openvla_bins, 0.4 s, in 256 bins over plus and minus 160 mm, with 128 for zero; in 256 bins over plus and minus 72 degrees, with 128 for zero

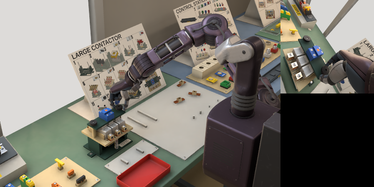R -77 47 1549, 1 86 52, -95 -15 28, 16, tips 13 19 104, 13 59 105, 6 37 56, -8 35 50, -19 35 45. Base. Camera 979, -1 -85 -52

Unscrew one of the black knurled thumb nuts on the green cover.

128 128 128 129 201 173 35 127 132 128 128 125 128 127 128 132 128 127 131 129 127 130 128 128 128
